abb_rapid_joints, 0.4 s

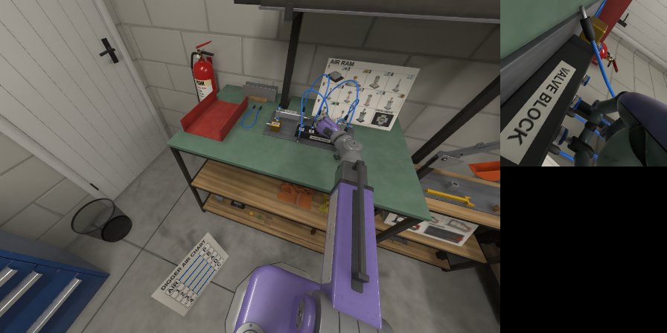R joints 1 92 71 84 -35 -166, 806 87 911, 99 -6 -11, 7 99 9, 0, tips 19 36 104, 23 59 105, 7 32 70, -8 29 63, -18 31 56. Torso joints 421. Base. Head 20 50. Camera 28 198 1396, 60 22 -77, 34 -94 0
MoveAbsJ [1.3,91.7,70.9,84.4,-34.6,-166.5], vmax, fine, tool0;
g_MoveTo 0.0;
Set_thumb [19.0,36.4,103.5];
Set_index [23.4,58.6,104.8];
Set_middle [6.9,32.2,70.0];
Set_ring [-8.2,28.7,63.2];
Set_little [-17.5,31.1,55.8];
Set_torso [420.5];
Set_base [0.0,0.0,0.0];
Set_head [20.1,50.0];

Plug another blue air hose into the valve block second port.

MoveAbsJ [1.3,91.6,71.0,84.4,-34.6,-166.6], vmax, fine, tool0;
g_MoveTo 0.1;
Set_thumb [22.7,54.9,90.1];
Set_index [23.0,40.6,91.8];
Set_middle [6.9,32.3,70.2];
Set_ring [-8.2,28.5,62.1];
Set_little [-16.9,31.1,56.7];
Set_base [0.0,0.1,0.0];
